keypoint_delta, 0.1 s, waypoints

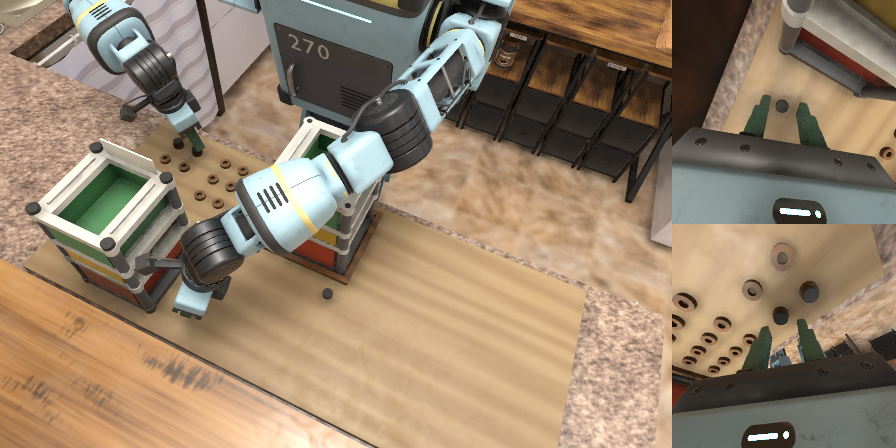R -274 786 741, 17 98 12, -57 0 82, 36. L -215 784 356, -34 94 6, 18 0 98, 36. Base. Camera 845, 4 83 56, 100 -5 0

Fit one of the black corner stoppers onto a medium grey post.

R500500501499500499500500500 L500519500500501500500501500 B500500500
